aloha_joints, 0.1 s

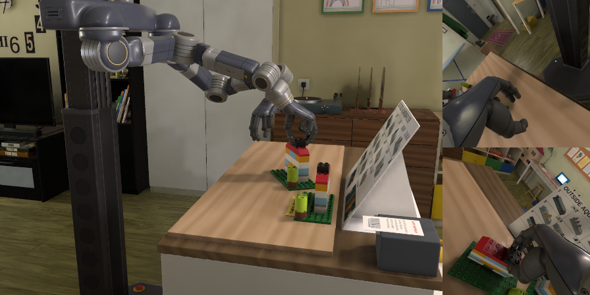R joints -63 90 106 73 -64 -47 -51, 575 70 141, 0 3 -100, 89 45 1, 25, tips 15 26 123, 23 66 125, 6 66 124, -10 43 56, -22 42 51. L joints 57 58 -72 83 93 -101 -86, 420 225 117, 0 0 -100, 36 93 0, 43, tips 15 -17 124, 24 -75 126, 6 -76 126, -10 -40 66, -22 -39 60. Torso joints 602. Base. Camera 716 -1287 456, -27 93 -24, 96 28 -1
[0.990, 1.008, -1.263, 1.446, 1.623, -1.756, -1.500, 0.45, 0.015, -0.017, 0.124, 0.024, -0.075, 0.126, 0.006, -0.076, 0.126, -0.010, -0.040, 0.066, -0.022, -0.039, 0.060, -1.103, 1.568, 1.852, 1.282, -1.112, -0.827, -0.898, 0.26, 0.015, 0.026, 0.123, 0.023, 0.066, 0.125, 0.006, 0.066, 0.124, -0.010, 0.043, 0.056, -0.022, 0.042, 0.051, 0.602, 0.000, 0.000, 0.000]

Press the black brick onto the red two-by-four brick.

[0.986, 1.007, -1.265, 1.437, 1.621, -1.753, -1.505, 0.45, 0.016, -0.017, 0.124, 0.024, -0.075, 0.126, 0.006, -0.076, 0.126, -0.010, -0.041, 0.066, -0.021, -0.039, 0.060, -1.112, 1.489, 1.780, 1.267, -1.047, -0.872, -0.860, 0.11, 0.019, 0.059, 0.110, 0.021, 0.049, 0.119, 0.005, 0.051, 0.118, -0.010, 0.043, 0.056, -0.022, 0.042, 0.051, 0.603, 0.000, 0.000, 0.000]
